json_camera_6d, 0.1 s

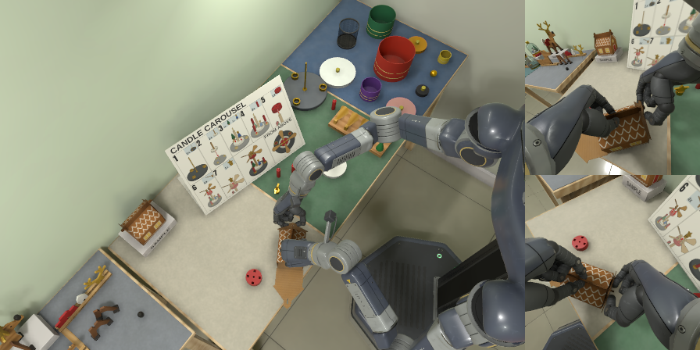R 98 162 1349, 36 78 51, -89 12 45, 6, tips 16 32 106, 18 63 108, 6 44 74, -10 40 66, -21 39 60. L 88 208 1300, -2 9 100, 100 0 2, 0, tips 16 -42 123, 16 -54 124, 7 -45 63, -10 -43 56, -22 -42 51. Base. Camera 1363, -5 -43 -90
{"right": {"position": [0.098, 0.162, 1.349], "rotation": [-0.288, 0.610, -0.738, -0.887, 0.122, 0.446], "gripper": 0.006, "thumb": [0.016, 0.032, 0.106], "index": [0.018, 0.063, 0.108], "middle": [0.006, 0.044, 0.074], "ring": [-0.010, 0.040, 0.066], "little": [-0.021, 0.039, 0.060]}, "left": {"position": [0.088, 0.208, 1.300], "rotation": [0.001, -0.996, 0.088, 1.000, 0.003, 0.022], "gripper": 0.000, "thumb": [0.016, -0.042, 0.123], "index": [0.016, -0.054, 0.124], "middle": [0.007, -0.045, 0.063], "ring": [-0.010, -0.043, 0.056], "little": [-0.022, -0.042, 0.051]}, "base": [0.000, 0.000, 0.000]}

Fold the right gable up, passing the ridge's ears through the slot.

{"right": {"position": [0.097, 0.168, 1.346], "rotation": [-0.318, 0.595, -0.738, -0.883, 0.097, 0.459], "gripper": 0.006, "thumb": [0.018, 0.032, 0.107], "index": [0.018, 0.062, 0.108], "middle": [0.006, 0.044, 0.074], "ring": [-0.010, 0.040, 0.066], "little": [-0.022, 0.039, 0.059]}, "left": {"position": [0.088, 0.207, 1.300], "rotation": [0.003, -0.996, 0.086, 1.000, 0.004, 0.021], "gripper": 0.000, "thumb": [0.019, -0.057, 0.117], "index": [0.019, -0.038, 0.117], "middle": [0.007, -0.045, 0.064], "ring": [-0.010, -0.043, 0.056], "little": [-0.022, -0.042, 0.051]}, "base": [0.000, 0.000, 0.000]}
